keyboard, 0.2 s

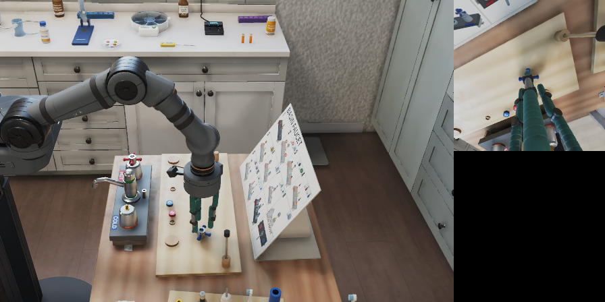R -35 1023 1013, -1 100 0, 37 1 -93, 38. Base. Camera 1093, 2 60 80, 100 -4 0

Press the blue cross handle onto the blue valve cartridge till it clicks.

> f2
